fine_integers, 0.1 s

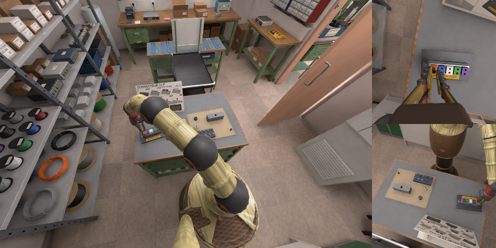R 629 421 122, -1 -1 -100, 26 -97 0, 10. Base. Camera 49 184 1027, 52 -12 -85, -22 -98 1
62939,42051,12248,31117,4045,-168,1027,0,0,0

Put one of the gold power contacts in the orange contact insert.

62902,41983,11949,31124,4046,-150,543,19,2,1
